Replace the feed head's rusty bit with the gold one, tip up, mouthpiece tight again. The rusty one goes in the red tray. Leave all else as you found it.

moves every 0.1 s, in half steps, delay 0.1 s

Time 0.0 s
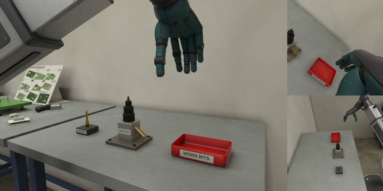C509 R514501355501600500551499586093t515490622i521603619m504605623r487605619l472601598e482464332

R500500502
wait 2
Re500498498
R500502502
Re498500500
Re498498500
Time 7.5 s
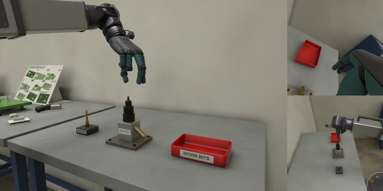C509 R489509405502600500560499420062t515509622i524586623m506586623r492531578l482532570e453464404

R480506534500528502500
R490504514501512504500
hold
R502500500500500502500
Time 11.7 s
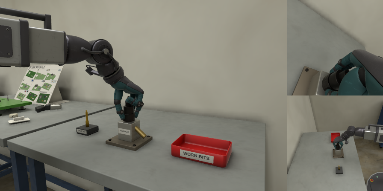C509 R486539412501600499568500573031t514524622i524570623m505570623r492529564l483531557e448489376

R502502498501388504500
R502502498501386506500
R502502498501388506500
R502502500501386504500t502526491
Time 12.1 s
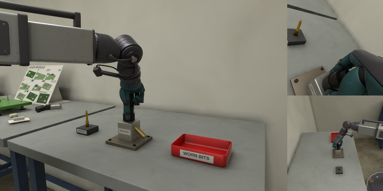C509 R486539412501600500490500600031t514524622i524570623m505570623r492529564l483531557e467489371

R502502500499386504500
R502502500497386505500
R502502500497388505500t502522493i498487497m500486495
R502502500499402504500t501509498i499495499m500495498
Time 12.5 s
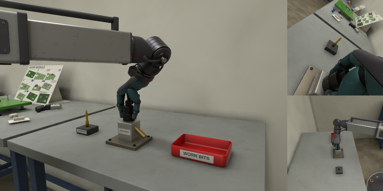C509 R486539412501600501418501557031t514523622i524569623m505569623r492529564l483531556e487489383

R502500500498424502500t500500499i500501500m500501500r500500501
R502500500496470503500t499500500r500500501
R500500502496518503500t499500500i500501500m500501500r500500499
R500500500498564500500t500499500r500500499
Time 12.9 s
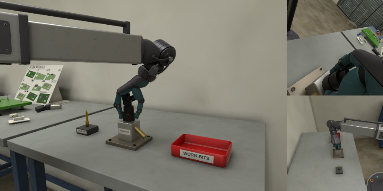C509 R486539412500600500402500521035t514521622i525571623m505572623r492529565l483531557e493489396

R500500500500600498500t500498500i500502500m500502500
R500500500500616500500t501495500i499507500m501506500r500500503l500500502
R500500500500616500500i499508500m501507500l499501505
R500498500502616500500t501497500i499504500m501504500r499501509l500500506
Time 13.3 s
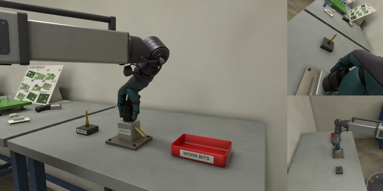C509 R486539412500600499442501582043t514518622i524576623m505576623r492529566l483531558e486489381

R500498500502616498500t501500500l500501509
R500500500500618498500l500500505
R498500502500616498500r500501503l500501503
R498498502501612496500r500501503l500501502
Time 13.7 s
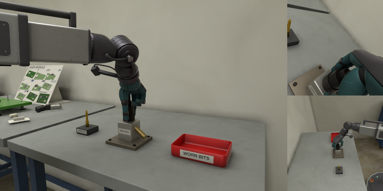C509 R486539412499600499527502596047t515517622i523578623m506579623r492530575l482531566e465489371

R498498502501608496500l500501502
R500498502500606498500l500500504
R501500504500606498500r500501501
R501500504497608496500l500500502
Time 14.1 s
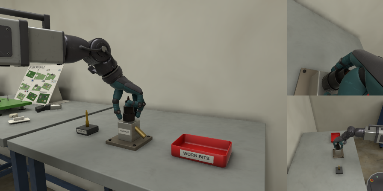C509 R486539412498600500589502546047t515517622i523578623m506579623r492531578l482532569e447488377

R502500502497612496500
R502498502497616496500
R502500502498616498500
R503500504498616498500
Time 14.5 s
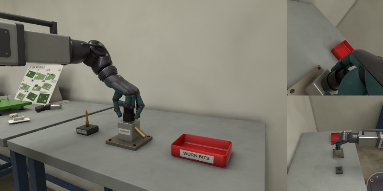C509 R486539412500600502593501462047t515517622i523578623m506579623r492532578l482532570e442489396

R502500502496616501500
R502500502496610501500t500502500i500501500m500496500
R502500502496592501500t500504500i500499500m500494500
R502498502498570502500i500500499m500494500
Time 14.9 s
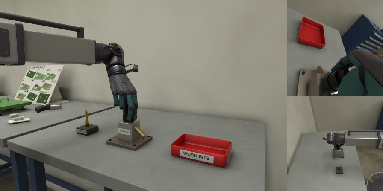C509 R486539412501600501534501406045t515518622i523579623m506576623r492532578l482532570e455489416

R502498500498544502500t500504500m500494500
R500500500498522502500t500503500i500498500m500494500
R500500502t499500500i500495500m500499499
Rt500499500
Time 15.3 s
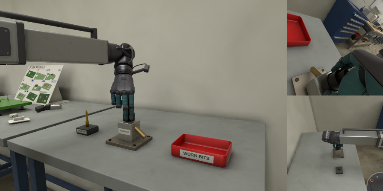C509 R486539412500600500506500400038t515521622i523577623m506572624r492532578l482532570e464489421

R500500502500502500500i500496500
Rt500499500i500496500
Rm500499500
Rt500501500i500501500
Rt501513497i500496499m500494498r500499498l500500499
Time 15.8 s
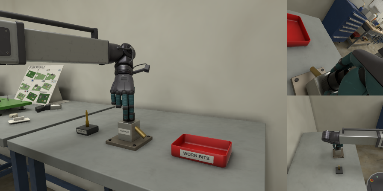C509 R486539412500600500505500400038t515520622i524572623m506573623r492532578l482532570e464489421

Rt502523493i499490498m500488496r500499496l501499496
Rt503528490i498486497m499485495
R502500500r500499496l502499496
Ri498486498m499484495r500499496l502500496
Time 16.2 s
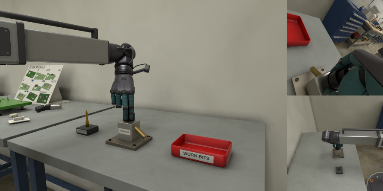C509 R486539412500600500505500400032t515524621i523571622m506572623r492531575l483531566e464489421

Rm500485495r500499496l501500496
R500500500500492500500t502525491r500499496l501499496
R500500500500468500500i499488497m500487495r500499496l500499496
R500500500500440500500t501523492r500499496
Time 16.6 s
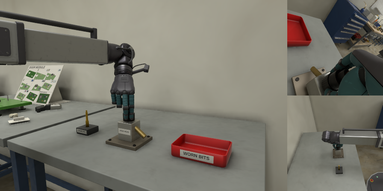C509 R486539412500600500511500401032t516524621i523571623m506571623r492529571l484530561e464489421

R500500500500412500500i499489498m500487496r500499496l500500498
R502500500500392502500t501522493m500488496r500499496l500501498
R500500500500386500500r500500496
R500500500502382500500
